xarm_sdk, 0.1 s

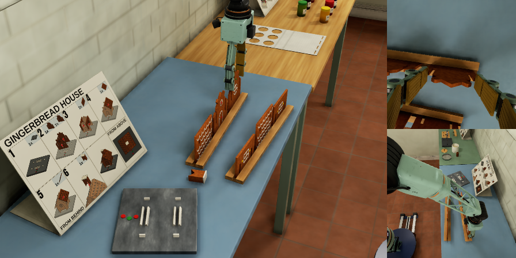R 868 -11 120, 0 0 -100, 2 -100 0, 102. Base. Camera 367 1457 993, 34 -74 -58, -91 -41 -1
arm.set_servo_cartesian([867.9, -10.6, 120.3, -179.9, -0.1, 1.4])
arm.set_gripper_position(491)
base.move(0.0, 0.0, 0.0)

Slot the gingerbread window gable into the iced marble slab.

arm.set_servo_cartesian([867.9, -10.6, 119.8, -179.9, -0.1, 1.4])
arm.set_gripper_position(381)
base.move(0.1, 0.0, 0.0)
